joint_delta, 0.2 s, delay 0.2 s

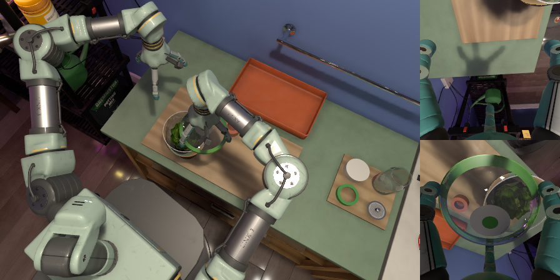R joints 106 2 -90 86 -111 112 122, 454 74 220, 0 0 -100, -26 97 0, 142, tips 0 -85 145, 74 41 145, -72 41 146. L joints 121 47 -114 91 -105 109 -141, 515 311 239, 0 0 -100, -82 -57 0, 142, tips 0 91 141, 79 -45 141, -79 -45 142. Torso joints 276. Base. Camera 148 -160 1070, 31 21 -92, 62 -79 3

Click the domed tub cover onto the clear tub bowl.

R483413504454491485548496t500501501i498499501m503499501 L501499461358488523423500t500500500i500500500m500501500 B500500500
